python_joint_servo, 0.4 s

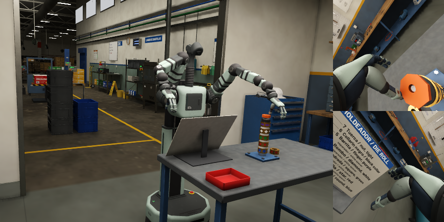R joints 161 -16 -66 129 -59 -17 -20, 384 -348 297, 0 0 -100, 100 0 0, 81, tips 13 -10 103, 18 89 104, 3 90 105, -11 90 102. L joints 142 4 -1 76 3 -29 -2, 653 250 273, 0 0 -100, -100 -9 0, 76, tips 8 9 102, 20 -79 106, 6 -79 106, -9 -33 56. Torso joints 679. Base. Camera 1773 -1184 546, -85 50 -16, 50 87 5
right.servo_j([2.805, -0.280, -1.150, 2.249, -1.033, -0.295, -0.357])
right.gripper.move(0.081)
right.move_thumb(0.013, -0.010, 0.103)
right.move_index(0.018, 0.089, 0.104)
right.move_middle(0.003, 0.090, 0.105)
right.move_ring(-0.011, 0.090, 0.102)
left.servo_j([2.471, 0.069, -0.021, 1.320, 0.057, -0.498, -0.032])
left.gripper.move(0.076)
left.move_thumb(0.008, 0.009, 0.102)
left.move_index(0.020, -0.079, 0.106)
left.move_middle(0.006, -0.079, 0.106)
left.move_ring(-0.009, -0.033, 0.056)
torso.move(0.679)
base.move(0.000, 0.000, 0.000)

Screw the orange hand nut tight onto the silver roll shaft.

right.servo_j([2.812, -0.282, -1.157, 2.258, -1.035, -0.299, -0.366])
left.servo_j([2.591, 0.086, -0.040, 1.519, 0.051, -0.414, -0.047])
left.gripper.move(0.065)
left.move_thumb(0.012, -0.001, 0.104)
left.move_index(0.019, -0.079, 0.106)
base.move(0.001, 0.000, -0.002)
